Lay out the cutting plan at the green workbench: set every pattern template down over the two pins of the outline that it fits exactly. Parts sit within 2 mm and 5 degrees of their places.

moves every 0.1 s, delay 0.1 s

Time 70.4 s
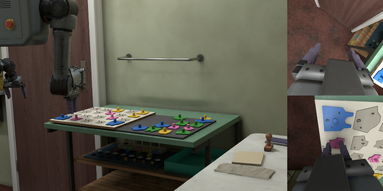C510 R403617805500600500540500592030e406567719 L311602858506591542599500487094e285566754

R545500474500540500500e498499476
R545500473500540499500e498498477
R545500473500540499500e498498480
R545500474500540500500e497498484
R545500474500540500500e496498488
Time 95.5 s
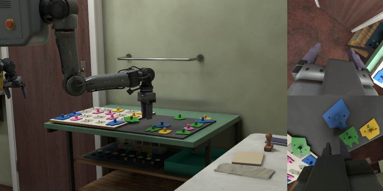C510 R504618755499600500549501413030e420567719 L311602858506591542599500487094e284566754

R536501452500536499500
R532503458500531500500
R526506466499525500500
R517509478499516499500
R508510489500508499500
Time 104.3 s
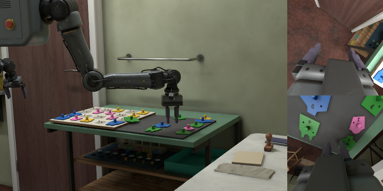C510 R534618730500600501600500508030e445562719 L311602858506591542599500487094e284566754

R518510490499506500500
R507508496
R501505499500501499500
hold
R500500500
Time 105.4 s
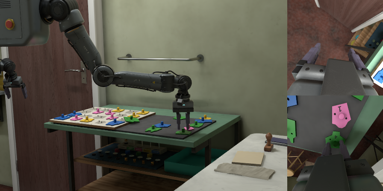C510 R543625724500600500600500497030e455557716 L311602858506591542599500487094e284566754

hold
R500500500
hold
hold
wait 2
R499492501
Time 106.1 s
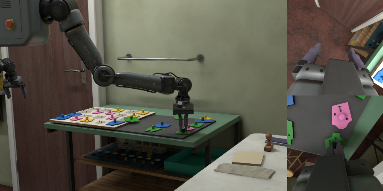C510 R544627725500600500600500497012e455557716 L311602858506591542599500487094e284566754

R496483504
R484476514
R470474524500502500500
R458483534
R452494539500503501500
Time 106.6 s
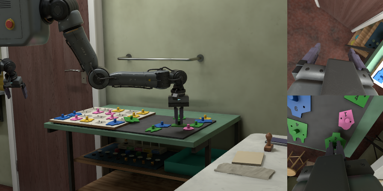C510 R537617730501600500600499496012e447561719 L311602858506591542599500487094e284566754

R450499541500503501500
R449500541500503501500
R450501540
R450501540500502501500
R450500541501503500500
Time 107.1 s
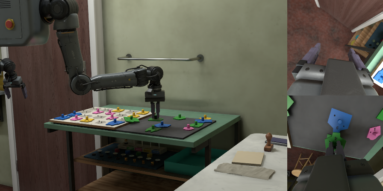C510 R509616751500600500600500491012e425567721 L311602858505591542599500487094e284566754

R451500541501503500500
R451501540500503501500
R451501540500503501500
R450500541
R450500541501502500500
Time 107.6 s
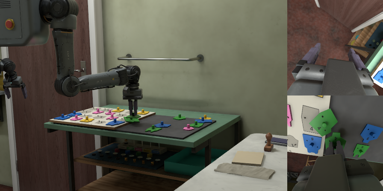C510 R482616773500600499599500485012e412568715 L311602858505591542599500487094e284566754

R451500540500503500500
R451500541500503501500
R451500541500503501500
R451500541501503500500
R451500540501502500500
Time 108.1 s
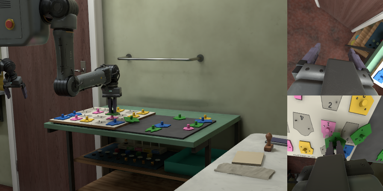C510 R454616795500600499598500480012e413568714 L311602858506591542599500487094e284566754

R451500541500502501500
R452500541500503501500
R453501540500503500500
R458505534501502500500
R466509527501502500500
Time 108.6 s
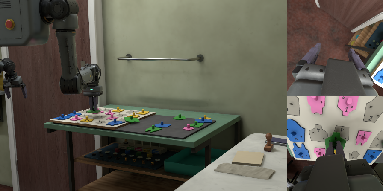C510 R426616816500600499597500475012e416567727 L311602858505591542599500487094e284566754

R479511516
R491511508
R498507502
hold
hold
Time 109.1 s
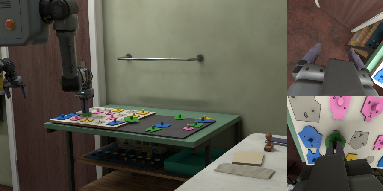C510 R416621824500600500596500473012e415565734 L311602858506591542599500487094e284566754

hold
R501501500
R501502500
R500504500
R500505500
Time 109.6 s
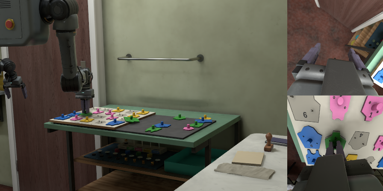C510 R416622824500600500596500474012e415566734 L311602858506591542599500487094e284566754

R500505500
R500505500
R500503500
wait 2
R500500500500500500518
hold
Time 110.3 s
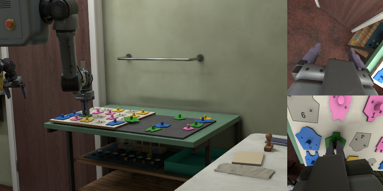C510 R416624824500600500596500474012e415565734 L311602858506591542599500487094e284566754

hold
hold
hold
hold
R502496498500501500500
R505489496
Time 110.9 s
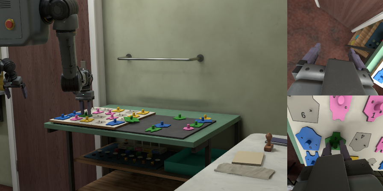C510 R416624824500600500596500474030e415565734 L311602858506591542599500487094e284566754

R517486489500505500500
R534487480500510500500
R548491470499514500500
R554496466500515500500
R556499465500516500500
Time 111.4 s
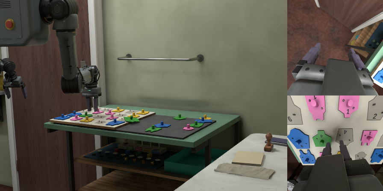C510 R430618816500600500592500460030e417567727 L311602858506591542599500487094e284566754

R556501465500516500500
R556501466500516500500
R557500465499516500500
R557500465499516499500
R557500466500516499500
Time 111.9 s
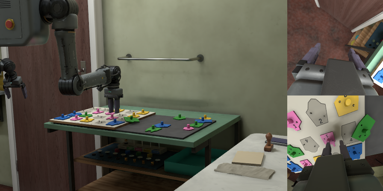C510 R461618797499600500576501435030e417567719 L311602858506591542599500487094e284566754

R556500466500516500500
R556500465500516500500
R556500465499516499500
R557500465499516499500
R557500466500516499500
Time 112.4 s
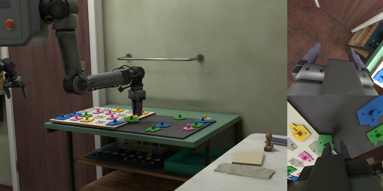C510 R492618779499600500552501415030e423567721 L311602858506591542599500487094e284566754

R556499466500516499500
R556499465499516500500
R557500465499516500500
R557500466500516499500
R556500466500516499500
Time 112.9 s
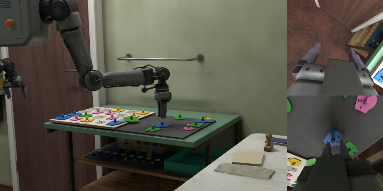C510 R524618760499600500524500403030e441562726 L311602858506591542599500487094e284566754

R551501468500514499500
R544504472500512499500
R532508480499509500500
R518510489499505500500
R508509495500502499500
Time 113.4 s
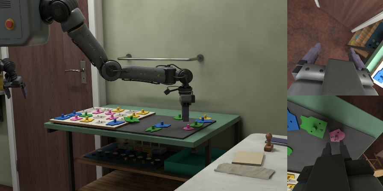C510 R549620745499600500500500400030e462551728 L311602858506591542599500487094e284566754

R501505499500501499500
R500501500
hold
hold
hold
R500508500
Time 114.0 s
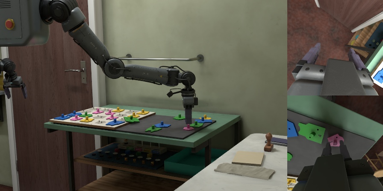C510 R552622744500600500497500400030e464550728 L311602858506591542599500487094e284566754

R500515500500500500470
R500512500
R500506500
R500503500
hold
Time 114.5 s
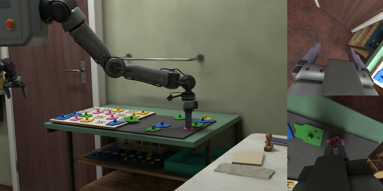C510 R552627744500600500497500400013e466549729 L311602858506591542599500487094e284566754

hold
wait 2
R499493501
R495484502500498500500
R481476507500486500500
R465474513500473500500
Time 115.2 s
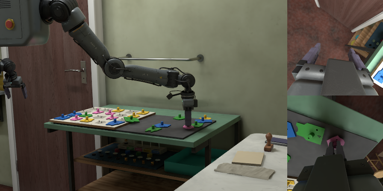C510 R551623744500600500498500400012e464550728 L311602858506591542599500487094e284566754

R450483518500465501500
R443493521500461501500
R440499522500460501500
R440501522500460501500
R440501522500459501500
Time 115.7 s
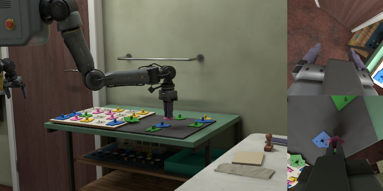C510 R525615753500600500558500419012e439563724 L311602858505591542599500487094e284566754

R440500522500459500500
R439500522500460500500
R440501522500460501500
R441501523500460501500
R441500523500460501500
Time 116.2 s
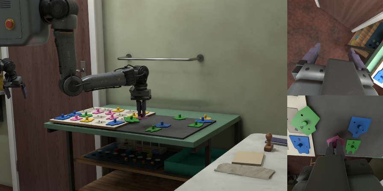C510 R492615764500600500598500481012e414567719 L311602858505591542599500487094e284566754

R440500522500460501500
R440501522500460501500
R440501522500460500500
R443502522501461500500e487497482
R450506519501466501500e494497485
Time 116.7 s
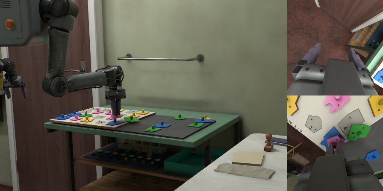C510 R459615776501600499584500554012e400566710 L311602858505591542599500487094e284566754

R459509515500472501500
R475512509500482501500
R489512505500491501500
R497508502
hold
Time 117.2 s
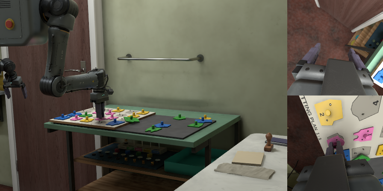C510 R441620782500600500553500585012e400565705 L311602858506591542599500487094e284566754

R500500500
hold
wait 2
R500501500
R500502500
R500504500
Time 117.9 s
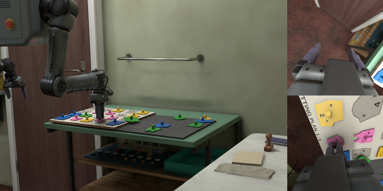C510 R440621782500600500553500585012e400566704 L311602858506591542599500487094e284566754

R500505500
R500505499
R500505499
hold
R500501500
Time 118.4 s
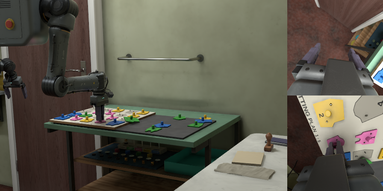C510 R440624782500600500553500585012e402566703 L311602858506591542599500487094e284566754

hold
hold
R500500500500500500518
hold
hold
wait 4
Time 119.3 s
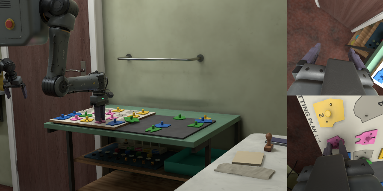C510 R440624782500600500553500585031e402566703 L311602858506591542599500487094e284566754

hold
R502497499500501500500
R504491498500502500500
R513487495500511500500
R526487488500525500500
R538490482500536500500
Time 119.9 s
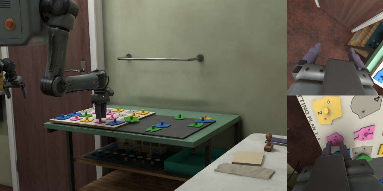C510 R443620781500600500559500581030e400565705 L311602858506591542599500487094e284566754

R544495478500541500500
R545498476500542499500
R545500475499542499500
R545500473499543500500
R544500473500543500500
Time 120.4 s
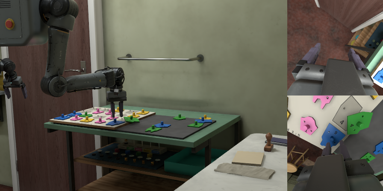C510 R466618770500600500598500519030e400566709 L311602858506591542599500487094e284566754

R544500472500543499500
R543500471499542499500
R542499470499542500500
R541499469500542500500
R541500468500542499500
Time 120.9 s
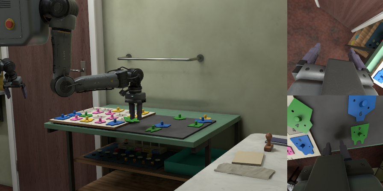C510 R490618754499600500581501441030e410567714 L311602858506591542599500487094e284566754

R540500467499542499500
R539500466499542500500
R538500466500542500500
R534500468500539499500
R529500472499534499500
